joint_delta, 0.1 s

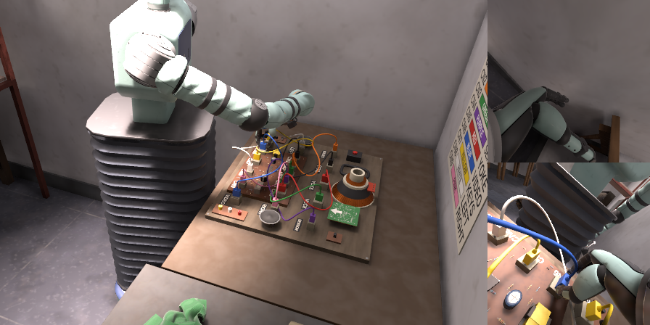R joints 63 3 -68 55 -125 118 40, 336 54 859, -8 -12 -99, -96 27 4, 7, tips 13 25 104, 13 53 105, 6 38 53. L joints -35 15 -38 54 26 93 100, 52 304 709, 94 1 35, -27 -61 74, 81, tips 13 10 103, 18 -89 104, 3 -90 105. Torso joints 320. Base. Camera 329 -1167 1613, -4 82 -56, 100 8 4

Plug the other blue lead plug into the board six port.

R499501500501500499501493t502519493i504482493m500499502 L499501500502501499500500t500500500i500500500m500500500 B500500500
